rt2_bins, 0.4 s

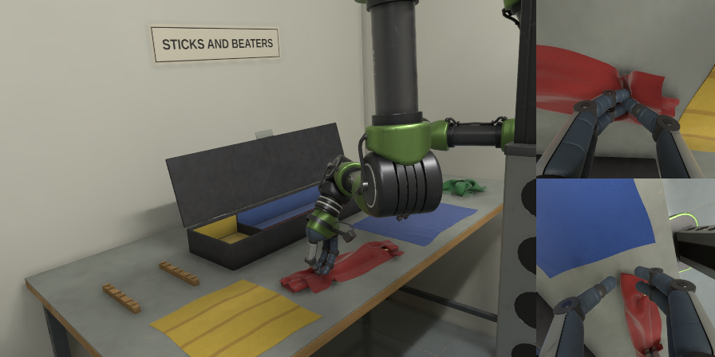R 314 -199 892, 0 0 -100, -97 26 0, 25, tips 0 -21 145, 12 21 147, -12 21 147. L 338 109 832, 14 0 -99, 3 100 1, 0, tips 0 4 145, 12 -4 147, -12 -5 147. Base. Camera -289 822 1295, 72 -65 -24, -68 -73 -8

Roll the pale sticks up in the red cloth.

0 128 128 128 128 128 128 206 128 128 128 128 128 128 128 128 128 129 126 134 128 126 118 255 128 128 128 128 128 128 128 128 128 128 128 128
